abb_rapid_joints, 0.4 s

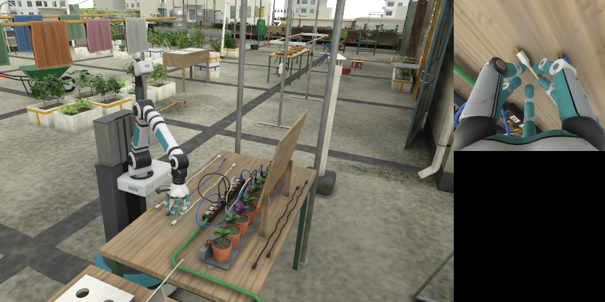R joints 29 14 105 -10 57 -114, 494 -281 55, 0 -16 -99, 0 99 -16, 31, tips 0 -24 146, 22 -7 147, 14 19 146, -14 19 147, -22 -7 147. Torso joints 480. Base. Camera 1269 -1428 983, -38 83 -40, 91 42 3
MoveAbsJ [29.0,13.7,104.6,-9.8,57.4,-114.0], vmax, fine, tool0;
g_MoveTo 31.2;
Set_thumb [0.0,-23.7,146.4];
Set_index [22.1,-7.0,146.8];
Set_middle [14.0,19.1,146.4];
Set_ring [-13.8,19.0,146.7];
Set_little [-21.7,-7.0,146.8];
Set_torso [480.2];
Set_base [0.0,0.0,0.0];

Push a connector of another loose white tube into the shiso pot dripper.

MoveAbsJ [31.6,17.3,103.6,-9.9,54.5,-116.1], vmax, fine, tool0;
g_MoveTo 31.4;
Set_thumb [0.0,-24.4,146.7];
Set_index [22.4,-7.1,146.9];
Set_middle [14.3,19.2,146.9];
Set_ring [-13.4,18.6,146.8];
Set_little [-22.0,-7.2,146.9];
Set_base [-0.1,0.0,0.0];
